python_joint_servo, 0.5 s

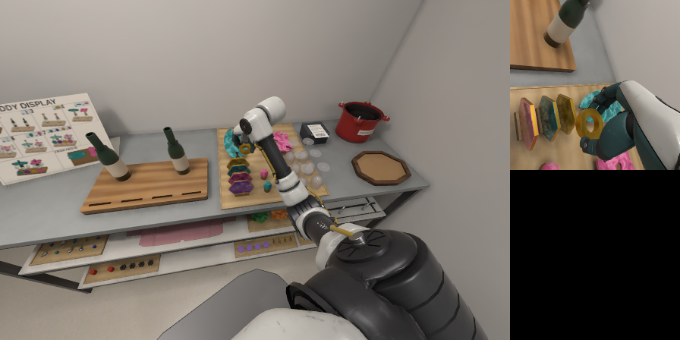R joints 31 25 111 29 -99 -12, 534 -334 172, 6 -16 -99, 94 34 0, 45, tips 15 17 124, 24 77 125, 7 77 126, -10 42 56, -22 42 51. Torso joints 323. Base. Head -35 45. Camera 84 -51 622, 54 -40 -74, -57 -82 3
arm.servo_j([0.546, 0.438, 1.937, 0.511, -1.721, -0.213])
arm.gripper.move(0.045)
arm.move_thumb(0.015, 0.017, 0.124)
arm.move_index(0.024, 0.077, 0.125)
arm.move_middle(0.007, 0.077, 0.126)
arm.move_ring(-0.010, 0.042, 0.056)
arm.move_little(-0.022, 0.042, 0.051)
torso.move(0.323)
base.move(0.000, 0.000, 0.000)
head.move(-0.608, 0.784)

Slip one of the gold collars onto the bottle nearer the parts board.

arm.servo_j([0.876, 0.100, 1.693, 0.291, -1.864, -0.463])
arm.gripper.move(0.030)
arm.move_thumb(0.016, 0.035, 0.121)
arm.move_index(0.022, 0.069, 0.124)
arm.move_middle(0.006, 0.068, 0.123)
arm.move_ring(-0.011, 0.042, 0.056)
